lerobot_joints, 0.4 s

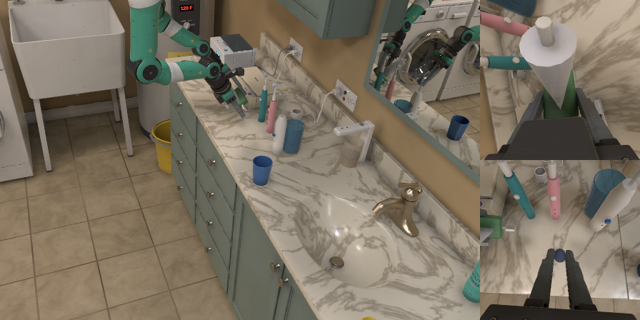R joints -45 -13 97 -7 -51 -162, 246 13 129, 45 32 -84, 51 -86 -5, 17. L joints 13 -32 88 -148 19 66, 204 203 79, 66 -3 -75, -73 -28 -62, 50. Torso joints 639. Base. Camera 433 -1435 1070, -9 78 -62, 98 17 7
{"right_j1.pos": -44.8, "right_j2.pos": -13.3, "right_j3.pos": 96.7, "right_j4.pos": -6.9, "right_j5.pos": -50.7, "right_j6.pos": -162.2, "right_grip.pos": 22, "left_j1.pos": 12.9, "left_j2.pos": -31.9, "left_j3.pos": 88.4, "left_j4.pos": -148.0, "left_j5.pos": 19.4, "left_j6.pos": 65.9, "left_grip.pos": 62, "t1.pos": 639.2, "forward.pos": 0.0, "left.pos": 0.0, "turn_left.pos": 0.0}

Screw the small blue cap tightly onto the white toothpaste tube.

{"right_j1.pos": -61.8, "right_j2.pos": -19.1, "right_j3.pos": 108.4, "right_j4.pos": -9.4, "right_j5.pos": -49.2, "right_j6.pos": -165.1, "right_grip.pos": 0, "left_j1.pos": 13.0, "left_j2.pos": -31.9, "left_j3.pos": 88.6, "left_j4.pos": -147.8, "left_j5.pos": 19.4, "left_j6.pos": 65.8, "left_grip.pos": 50, "t1.pos": 639.3, "forward.pos": 0.1, "left.pos": 0.0, "turn_left.pos": 0.0}
